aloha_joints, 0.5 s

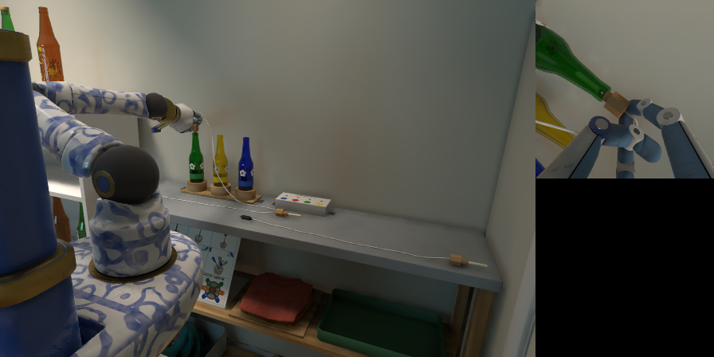R joints -90 70 -92 115 138 32 -74, 640 241 251, 94 11 -31, 31 5 95, 16, tips 0 28 102, 7 7 147, -8 6 147. Torso joints 463. Base. Camera -408 -462 424, 89 36 -28, 38 -92 2
[-1.572, 1.226, -1.598, 2.015, 2.410, 0.563, -1.299, 0.11, 0.000, 0.028, 0.102, 0.007, 0.007, 0.147, -0.008, 0.006, 0.147, 0.463, 0.000, 0.000, 0.000]

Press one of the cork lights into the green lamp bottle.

[-1.567, 1.261, -1.580, 2.024, 2.445, 0.576, -1.301, 0.09, 0.000, 0.028, 0.101, 0.006, 0.007, 0.148, -0.006, 0.008, 0.148, 0.462, 0.000, 0.000, 0.000]
